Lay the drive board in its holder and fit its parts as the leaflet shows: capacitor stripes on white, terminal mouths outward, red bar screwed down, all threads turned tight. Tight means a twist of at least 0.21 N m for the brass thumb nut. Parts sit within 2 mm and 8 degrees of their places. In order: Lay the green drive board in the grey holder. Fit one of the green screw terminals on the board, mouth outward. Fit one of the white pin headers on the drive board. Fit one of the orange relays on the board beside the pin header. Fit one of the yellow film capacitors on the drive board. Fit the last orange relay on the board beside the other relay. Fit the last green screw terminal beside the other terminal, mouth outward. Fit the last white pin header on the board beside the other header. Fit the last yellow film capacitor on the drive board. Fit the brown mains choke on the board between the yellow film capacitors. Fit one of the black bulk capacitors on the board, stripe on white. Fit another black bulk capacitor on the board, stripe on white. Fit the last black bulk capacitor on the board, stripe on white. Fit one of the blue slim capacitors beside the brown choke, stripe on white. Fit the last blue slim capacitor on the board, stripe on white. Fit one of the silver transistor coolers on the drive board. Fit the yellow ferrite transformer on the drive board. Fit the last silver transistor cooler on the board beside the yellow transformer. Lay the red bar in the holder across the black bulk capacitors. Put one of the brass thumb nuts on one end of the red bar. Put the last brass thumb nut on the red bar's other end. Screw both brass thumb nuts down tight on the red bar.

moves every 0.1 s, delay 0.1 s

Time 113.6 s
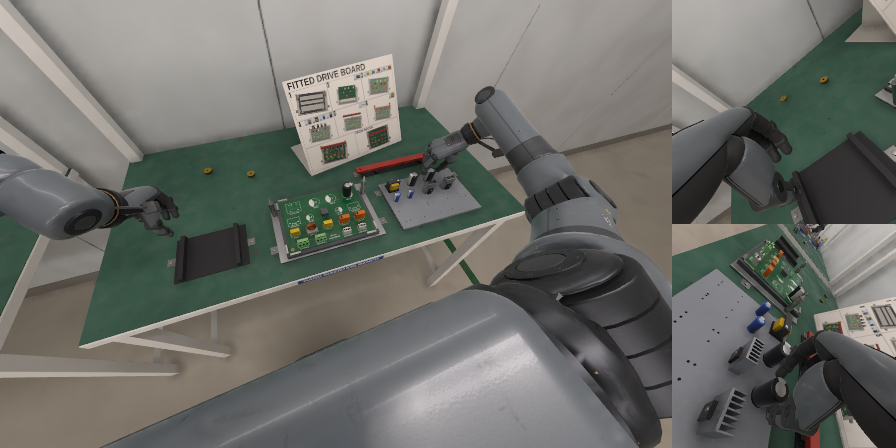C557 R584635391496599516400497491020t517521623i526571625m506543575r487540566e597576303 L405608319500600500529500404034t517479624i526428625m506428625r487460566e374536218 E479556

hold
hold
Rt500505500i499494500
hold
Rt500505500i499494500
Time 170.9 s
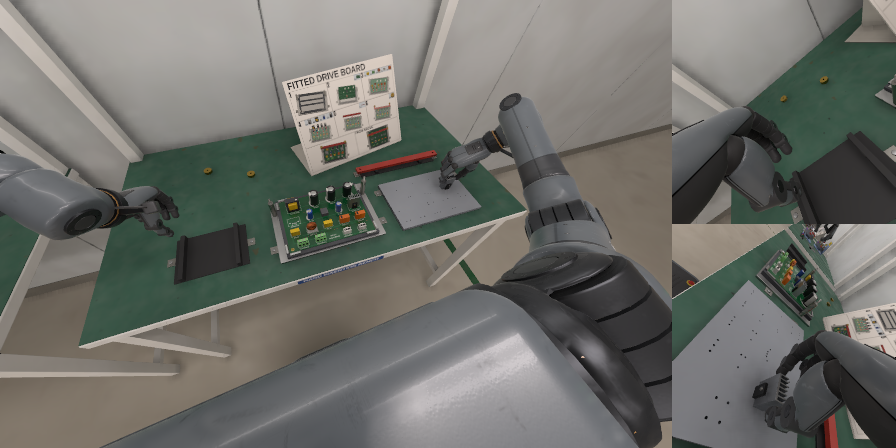C557 R597635382496599516401498489023t517519623i526574625m506544575r487540567e599583297 L405608319500600500529500404034t517479624i526428625m506428625r487460566e374536218 E479556

Rt500503500i500498500
Rt500505500i500496500
Rt500505500i500496500
Rt500504500i500496500
Rt500505499i499495499
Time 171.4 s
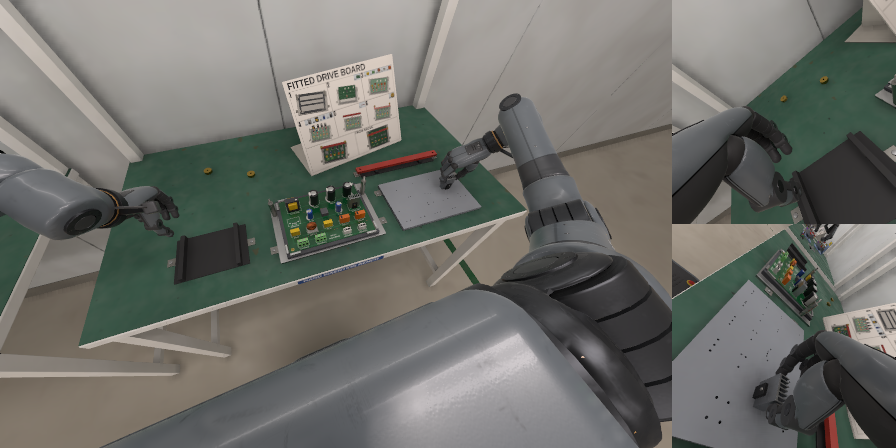C557 R597635382496599516401498489018t517523624i526571625m506544575r487540567e599583297 L405608319500600500529500404034t517479624i526428625m506428625r487460566e374536218 E479556

Rt502517495i499483495m500500497r500500498
Rt503529490i498472489r500500497
Rt504531489i498469488m500500497
Rt504531489i497468487m500500497r500500497
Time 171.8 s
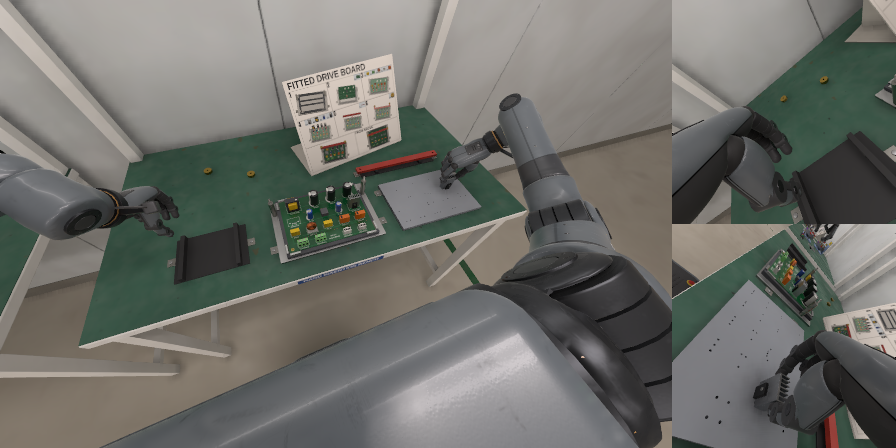C557 R597635382496599516401498489015t515526623i526570624m506544572r487541564e599583297 L405608319500600500529500404034t517479624i526428625m506428625r487460566e374536218 E479556

Rt506530489m500500497r500500497
Ri497470488m500500497r500500497
Rt507527491i498472490m500500497r500500497
Rt506525492i498474491m500500497
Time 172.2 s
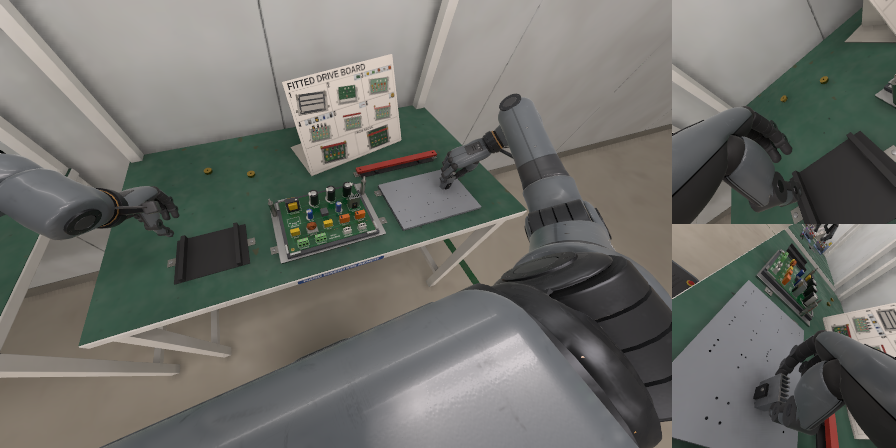C557 R597635382496599516401498489014t515526623i526569624m506544569r487541561e599583297 L405608319500600500529500404034t517479624i526428625m506428625r487460566e374536218 E479556

R500498500t506522493i498477492m500500497r500501497
R500489500t505521494i498478493m500500497
R499477499t505519495i498479494r500501498
R494468497i498480494m500501498r500501499
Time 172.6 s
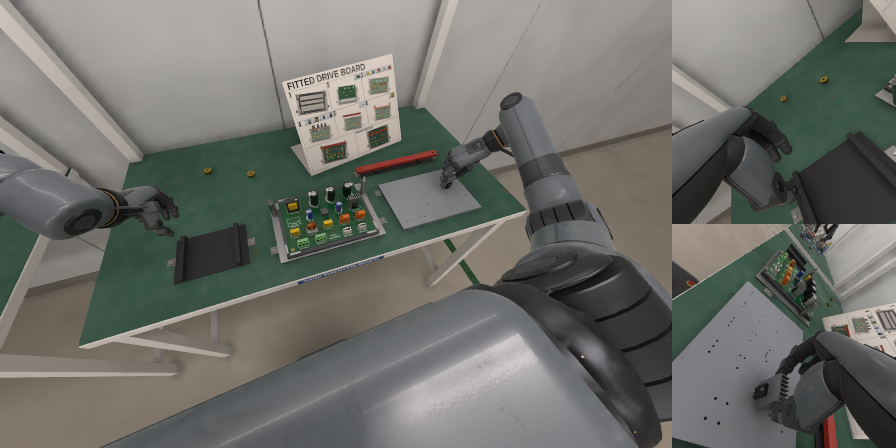C557 R597631382496599516401498489015t515525623i526570625m506544565r487541558e600582296 L404608319500600500529500404034t517479624i526428625m506428625r487460566e374536218 E479556

R486465495t505518495r500501499
R472473491t504518495i498482494
R459485488
R452494486500500501500t504520495i498480493
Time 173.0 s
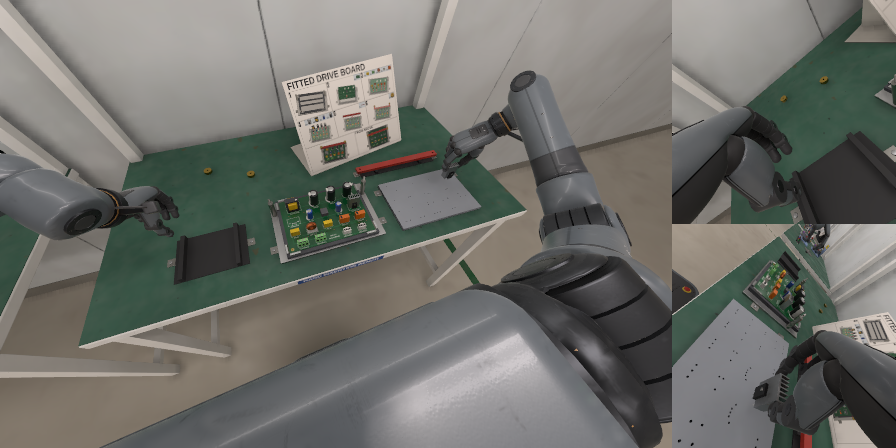C557 R587619379497599517401498489016t516525623i526569625m506545563r486543557e603583291 L404608319500600500529500404034t517479624i526428625m506428625r487460566e374536218 E479556

R450498485t505521494i498478493
R450500485t505523493i498477492
R450500485t505524493
R450500485500501501500i498477492
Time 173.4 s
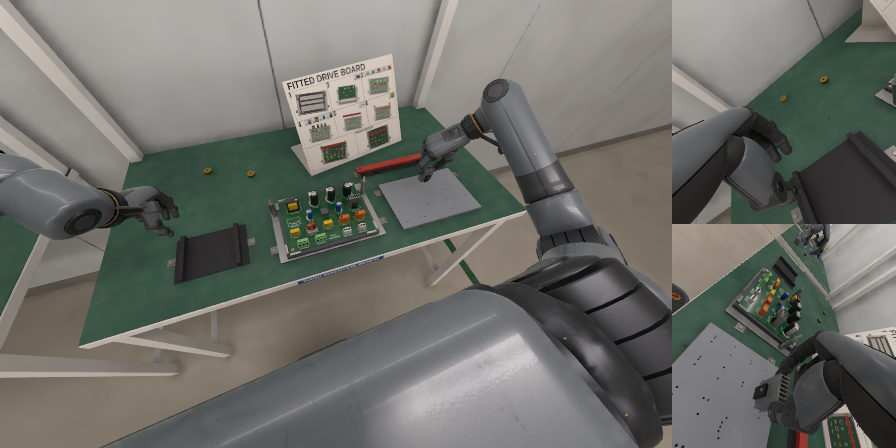C557 R568618374496599517401498489016t516525623i526569625m506545563r486543557e603588287 L404608319500600500529500404034t517479624i526428625m506428625r487460566e374536218 E479556

R451499485
R451499485
R450500485
R450500485501500500500
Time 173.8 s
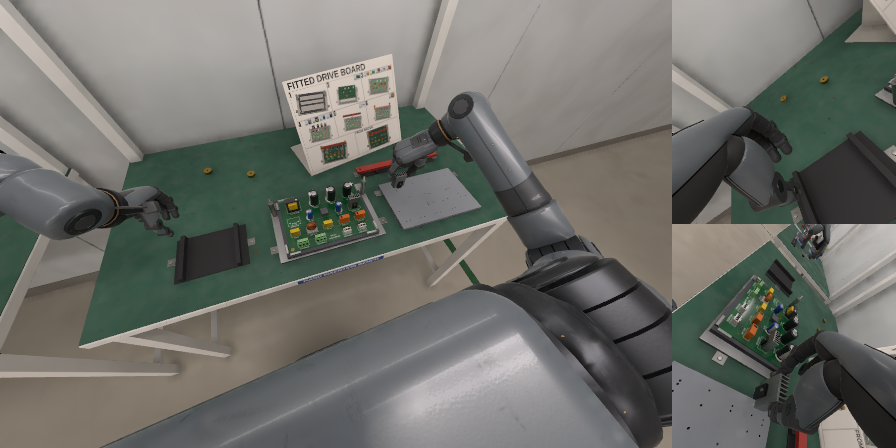C557 R543618366496599517401498490016t516525623i526569625m506545563r486543557e599594285 L405608319500600500529500404034t517479624i526428625m506428625r487460566e374536218 E479556

R450500485
R450499485
R450499485
R451500485500500501500
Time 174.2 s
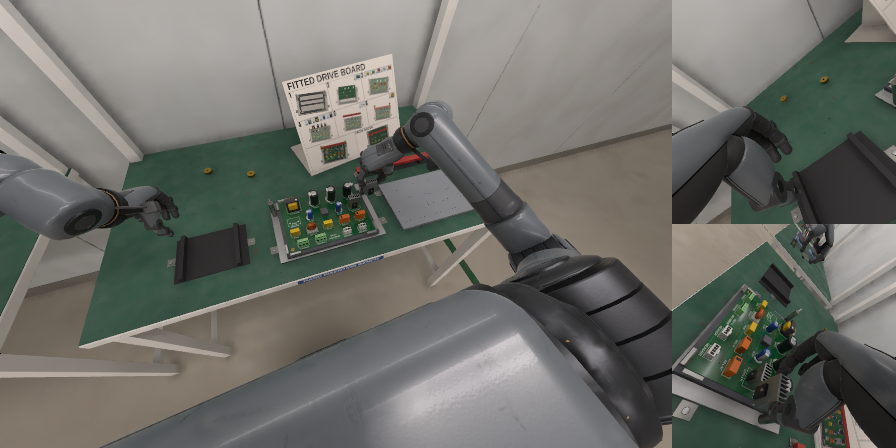C557 R521618360497598517401498490016t516525623i526569625m506545563r486543557e594597289 L405608319500600500529500404034t517479624i526428625m506428625r487460566e374536218 E479556

R450500485
R450499485
R450499484501500501500
R451500484
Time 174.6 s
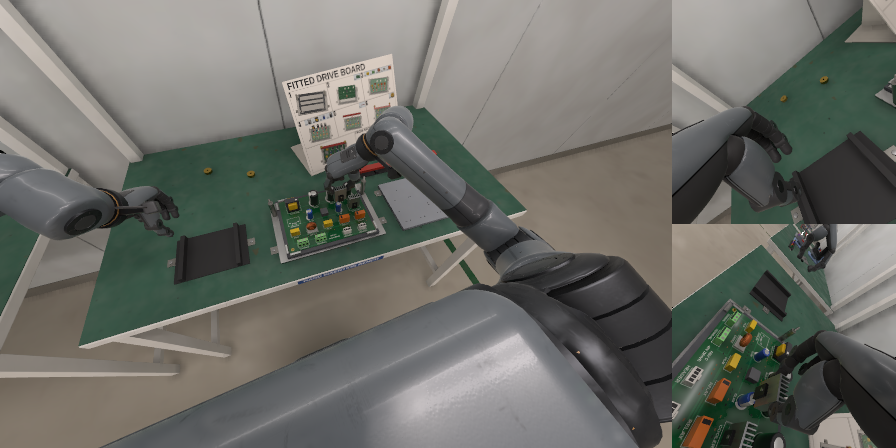C557 R498618353496598517401498490016t516525623i526569625m506545563r486543557e584600295 L405608319500600500530500404034t517479624i526428625m506428625r487460566e374536218 E479556

R451500485
R453503486
R457508487500501500500
R469514490
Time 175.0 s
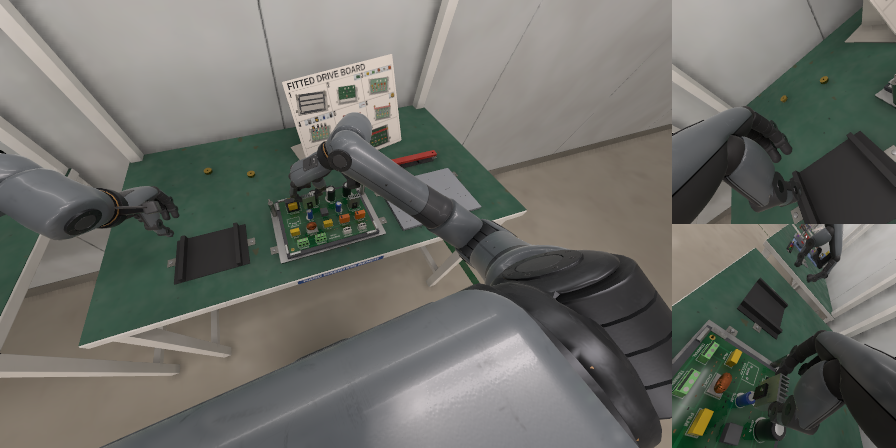C557 R477619347496598518400498490016t516525623i526569625m506545563r486543557e572602301 L405608319500600500530500404034t517479624i526428625m506428625r487460566e374536218 E479556

R482520494501500501500
R492521497
R497519499e497508491
R499511500t506523493
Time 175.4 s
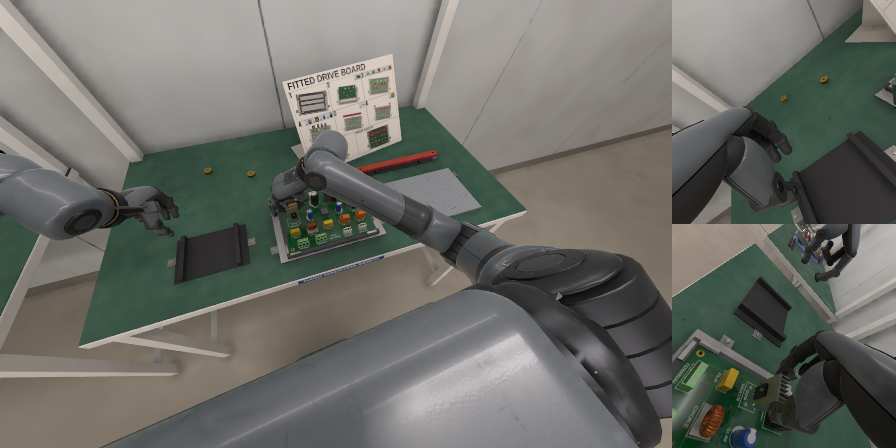C557 R469627345496598519400498491016t516525623i526569625m506545563r486543557e568605298 L405608319500600500529500404034t517479624i526428625m506428625r487460566e374536218 E479556

R500504500
hold
hold
R500501500499500500500
